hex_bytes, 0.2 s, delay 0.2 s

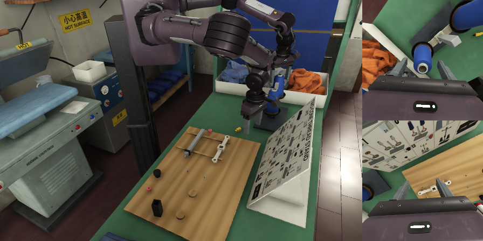R 237 579 757, 0 100 0, -74 0 -67, 70. L 465 555 1118, 1 100 -2, -96 0 -28, 80. Base. Camera 756, -5 57 82, 100 9 0

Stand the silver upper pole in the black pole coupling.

82490C8E68018153909EA8629B06C581371B8779B8800800800
